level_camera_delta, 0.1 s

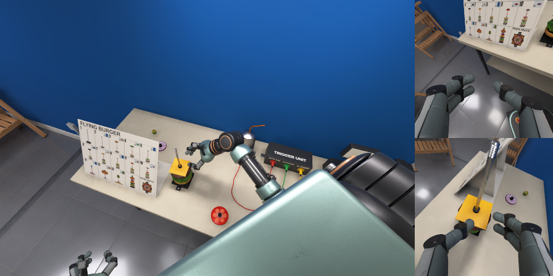R -76 654 398, -68 72 13, -7 -25 97, 33, tips 0 -26 146, 12 24 147, -12 24 147. L -343 653 39, -36 69 63, 93 27 24, 32, tips 0 25 146, 12 -24 147, -12 -24 147. Base. Head -30 52. Camera 1700, 0 79 62, 100 0 0

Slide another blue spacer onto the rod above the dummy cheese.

R520513527500518498500t500500500i500500500m500500500 L499500500500500500501t500500500i500500500m500500500 B500500500
